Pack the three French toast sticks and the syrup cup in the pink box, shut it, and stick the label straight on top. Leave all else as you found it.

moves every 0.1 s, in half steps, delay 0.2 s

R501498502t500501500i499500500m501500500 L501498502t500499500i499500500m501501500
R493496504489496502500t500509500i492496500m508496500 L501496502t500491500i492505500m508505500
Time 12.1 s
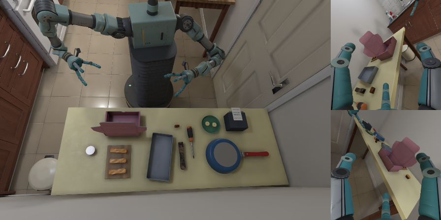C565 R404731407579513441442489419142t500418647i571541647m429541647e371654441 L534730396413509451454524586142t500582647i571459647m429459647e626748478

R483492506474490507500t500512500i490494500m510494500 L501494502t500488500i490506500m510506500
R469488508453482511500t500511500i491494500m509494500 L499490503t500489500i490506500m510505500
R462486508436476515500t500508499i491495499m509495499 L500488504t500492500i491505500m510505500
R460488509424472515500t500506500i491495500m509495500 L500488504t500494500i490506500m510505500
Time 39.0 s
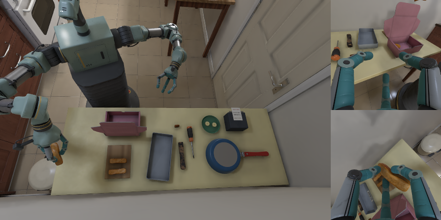C565 R404689278503584446471552580029t500478647i519511647m480511647e340665328 L520729385460531414419443516067t500542646i536479646m464479646e532724504

B497510495
B497510495
B497510495
B497510495
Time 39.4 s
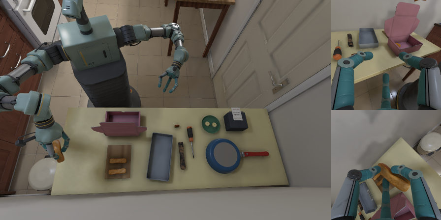C565 R405689281501584446472552581029t500478647i519511647m480511647e342665332 L523729386459531414420443518067t500542646i536479646m464479646e537724505

B497510495
B497509495
B497509495
B497508496
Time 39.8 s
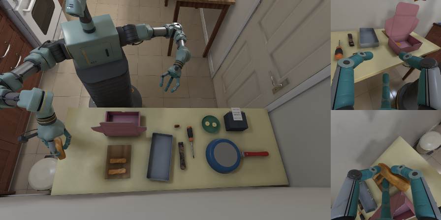C565 R406689284501584446473552581029t500478647i519511647m480511647e343665336 L525729388458531415420443519067t500542646i536479646m464479646e541724506

B497507497
B498506497
B499505497
B499503498
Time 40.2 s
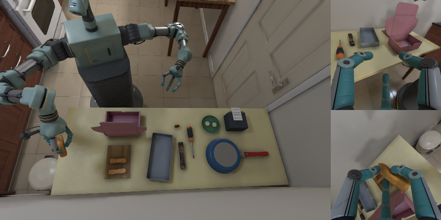C565 R407689286500584446474552581029t500478647i519511647m480511647e344665339 L527729389457531415420443520067t500542646i536479646m464479646e544724507

B499502499
hold
hold
B499501499
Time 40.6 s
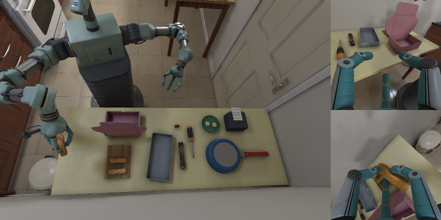C565 R407690287500584446475552582029t500478647i519511647m480511647e345665340 L527729389456531416420443520067t500542646i536479646m464479646e545724507

B499503499
B499505498
B498506497
B498506496
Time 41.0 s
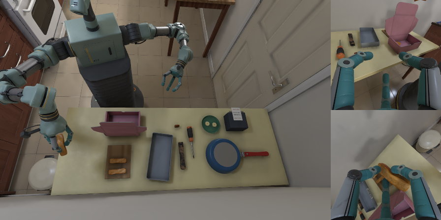C565 R407690287500584446475552582029t500478647i519511647m480511647e345665341 L528729389456531416420443520067t500542646i536479646m464479646e546724508

B498507496
B497508496
B497509496
B497510495
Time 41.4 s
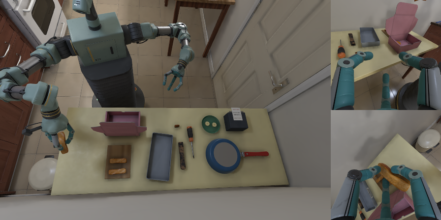C565 R408690290499584446476552582029t500478647i519511647m480511647e346665344 L529729390455531416421443521067t500542646i536479646m464479646e549724508

B497510495
B496510495
B496510495
B497510495
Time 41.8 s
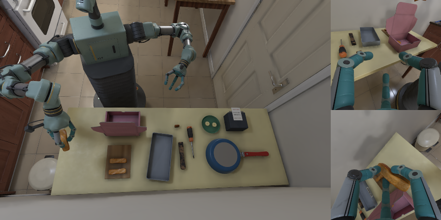C565 R409690293498584446477552582029t500478647i519511647m480511647e348665348 L532729391454531417421443522067t500542646i536479646m464479646e553724509

B497510495
B497509495
B497509495
B498508496
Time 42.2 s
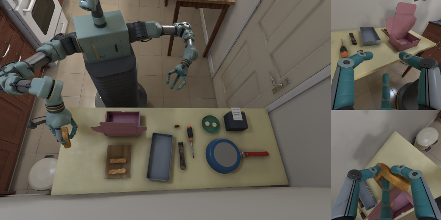C565 R410690296498584446478552583029t500478647i519511647m480511647e350665352 L534729392453531418421443523067t500542646i536479646m464479646e557724510

B498507497
B498505498
B498504498
B499503498
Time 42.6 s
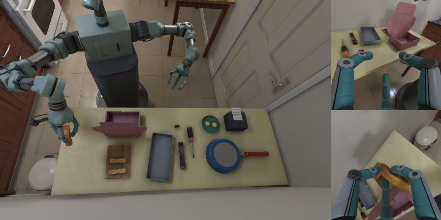C565 R411689298497584446479552583029t500478647i519511647m480511647e351665354 L536729393452531418422443524067t500542646i536479646m464479646e560724510

hold
hold
B499501500
R497498502 B499502499
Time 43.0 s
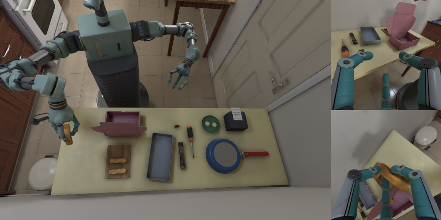C565 R411689298497584446479552583029t500478647i519511647m480511647e352665355 L537729393452531418422443524067t500542646i536479646m464479646e561724510

B499504498
B499505497
B498506497
B498506497
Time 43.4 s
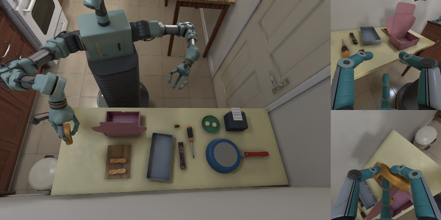C565 R411689299497584446480552583029t500478647i519511647m480511647e352665356 L537729393451531419422443525067t500542646i536479646m464479646e562724511

B497507496
B497508496
B497509495
B497510495
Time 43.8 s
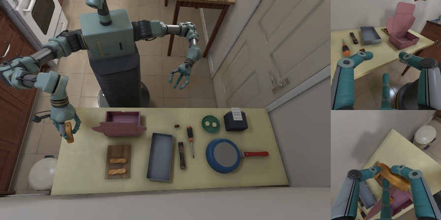C565 R411690302496584446481552583029t500478647i519511647m480511647e354665359 L539729394450531419422443526067t500542646i536479646m464479646e565724511

B497510495
B497510495
B497510495
B496511495
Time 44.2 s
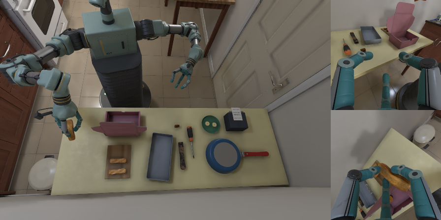C565 R413689304495584446482552583029t500478647i519511647m480511647e356665363 L542729395449531420422443527067t500542646i536479646m464479646e570724512

B496510495
B497509495
B497509495
B497508496
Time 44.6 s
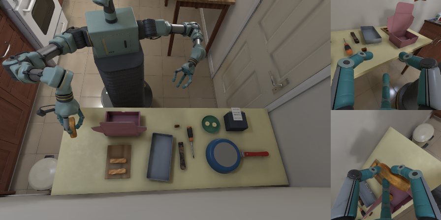C565 R414689308494584446483552584029t500478647i519511647m480511647e358665367 L544729397448531421423443528067t500542646i536479646m464479646e574724512

B498507496
B498506497
B498506497
B499504498
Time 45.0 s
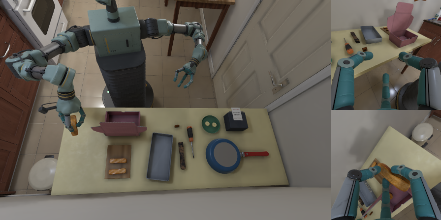C565 R415689310494584447484552584029t500478647i519511647m480511647e359665369 L546729397447531421423443529067t500542646i536479646m464479646e577724513

B499503499
hold
hold
B500501499
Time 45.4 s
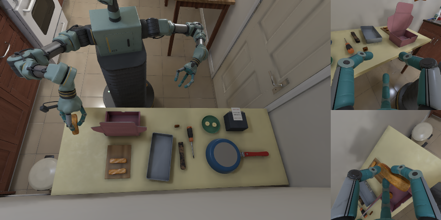C565 R415689311494584447484552584029t500478647i519511647m480511647e360665371 L547729397447531421423443529067t500542646i536479646m464479646e578724513

B500502498
B499504498
B498505498
B498506497
